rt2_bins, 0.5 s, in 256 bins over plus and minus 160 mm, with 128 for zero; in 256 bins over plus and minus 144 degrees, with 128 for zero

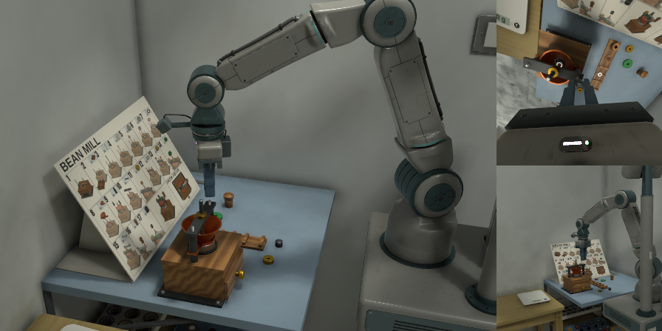R 504 133 196, 0 0 -100, 38 -93 0, 17. Camera 169 1090 767, 23 -86 -46, -97 -26 1

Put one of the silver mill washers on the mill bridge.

0 128 130 124 128 128 128 255
